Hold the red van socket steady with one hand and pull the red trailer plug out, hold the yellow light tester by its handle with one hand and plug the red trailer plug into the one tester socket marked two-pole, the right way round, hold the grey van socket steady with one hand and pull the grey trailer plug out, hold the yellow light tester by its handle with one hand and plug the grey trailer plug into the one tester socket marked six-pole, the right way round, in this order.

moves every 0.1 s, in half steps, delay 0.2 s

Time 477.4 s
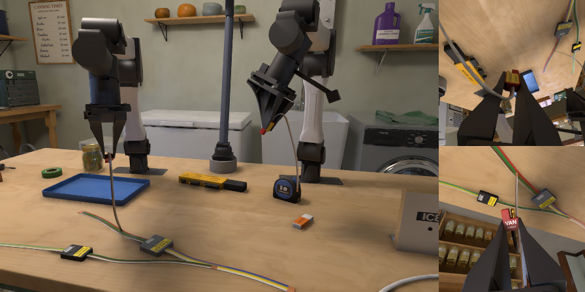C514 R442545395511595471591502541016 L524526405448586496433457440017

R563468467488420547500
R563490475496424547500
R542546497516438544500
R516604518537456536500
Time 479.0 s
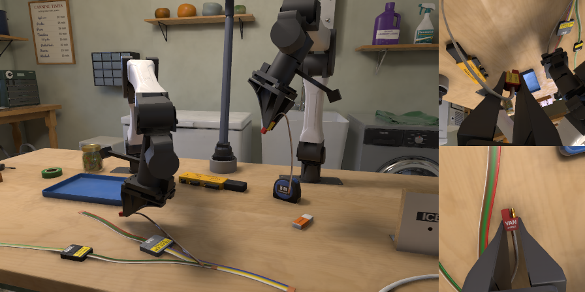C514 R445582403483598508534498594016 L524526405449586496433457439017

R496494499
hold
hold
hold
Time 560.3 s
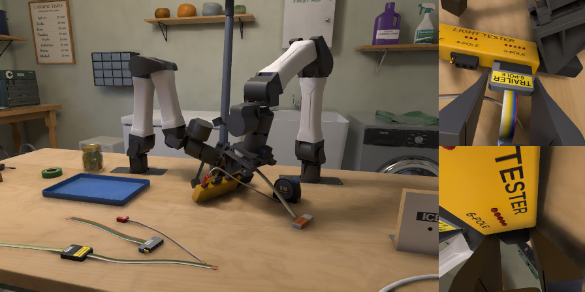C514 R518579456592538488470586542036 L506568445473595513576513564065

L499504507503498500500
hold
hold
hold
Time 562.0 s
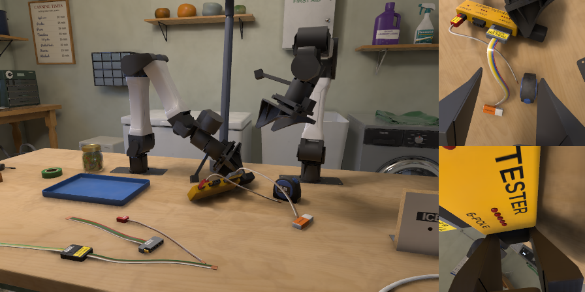C514 R518580454582556488463568564036 L530535441456590497571536561069

R489472494538548515500
R497470489534552508500
R503476486533554504500
R503482483530556501500
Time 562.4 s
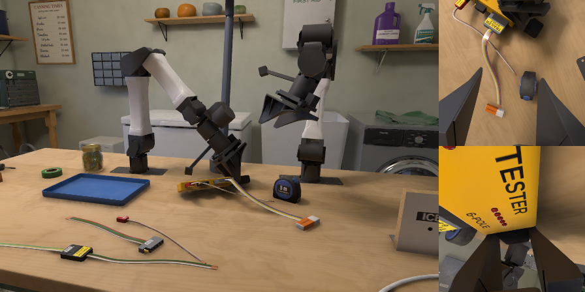C514 R513580456567574489473538588036 L532533442455589495570539560069

R497490480530560501500
R491496477528562500500
R490498476527562496500
R493500476524558493500
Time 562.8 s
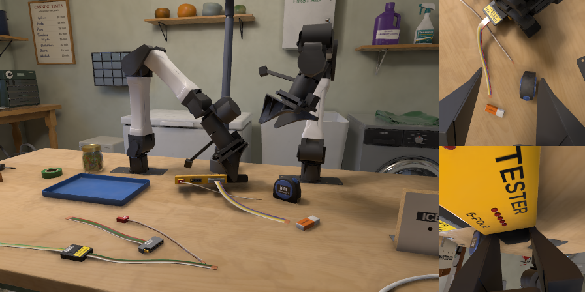C514 R512579456559579485502517599036 L532533442455589495570539560069

R496504479521552493500
R497512483514540494500
R498518484508528494500
R498514487503516497500
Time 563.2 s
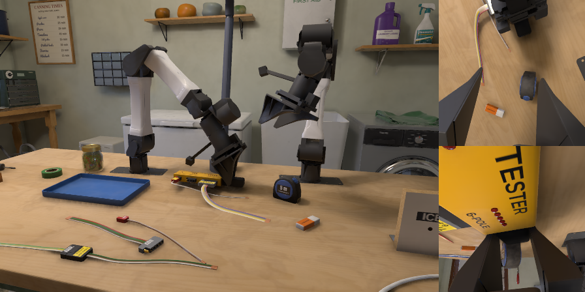C514 R509581454555581480535500594036 L532533442455589495570539560069

hold
hold
R500504492499504499500
hold
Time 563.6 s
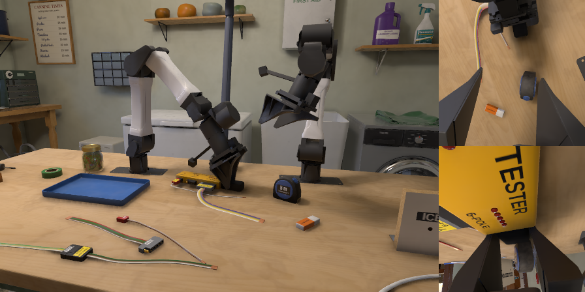C514 R509583453554581478545495589036 L532533442455589495570539560069

hold
hold
R500500492499504499525
hold
hold
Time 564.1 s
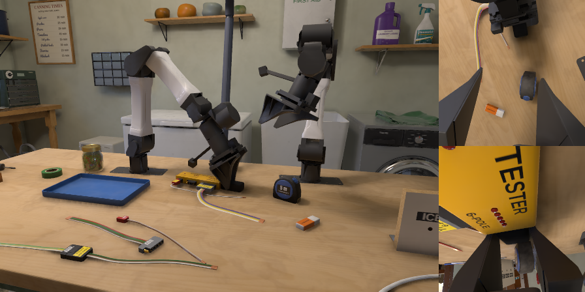C514 R509583453554581478545495589036 L532533442455589495570539560069

hold
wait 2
R493482493
R484460496497502497500
R470432507497500497500
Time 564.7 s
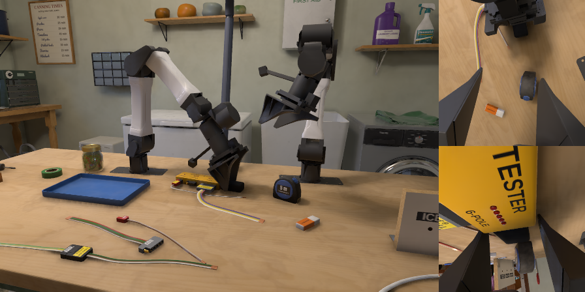C514 R509583453554581478545495589061 L532533442455589495570539560069

R459408516
R448402522
R442408525497500497500
R445428525
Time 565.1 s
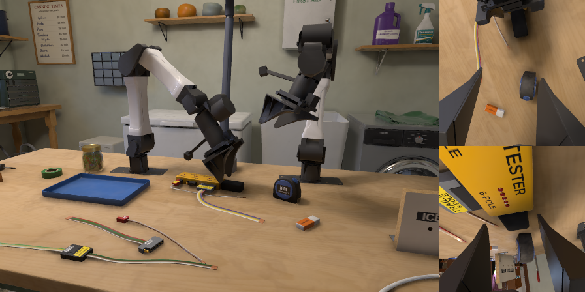C514 R505575454554581477545495589061 L532533442455589495570539560069

R456446522
R473464513
hold
hold
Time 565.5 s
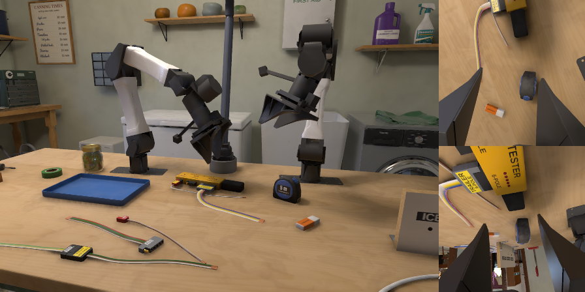C514 R496563459554581477545495589061 L532533442455589495570539560069

hold
hold
hold
hold
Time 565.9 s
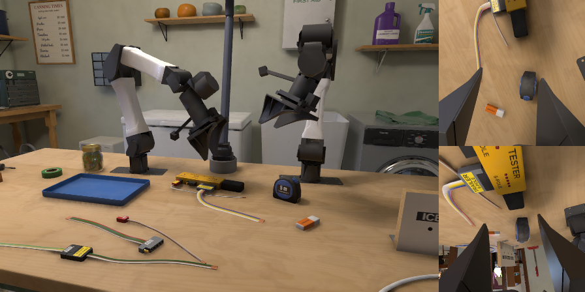C514 R494562460554581477545495589061 L532533442455589495570539560069

hold
hold
hold
hold
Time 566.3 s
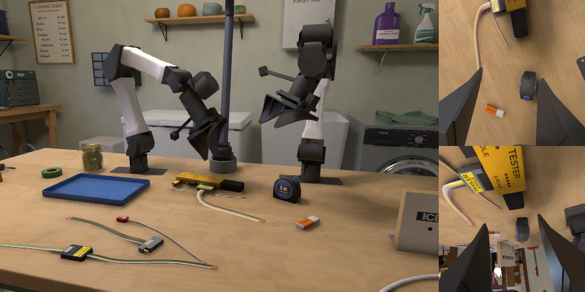C514 R494562460554581477545495589061 L532533442455589495570539560069

hold
hold
hold
hold
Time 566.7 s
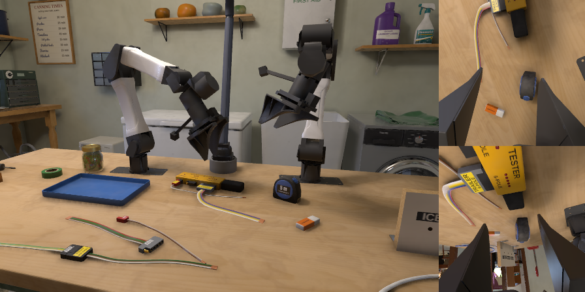C514 R494562460554581477545495589061 L532533442455589495570539560069

done
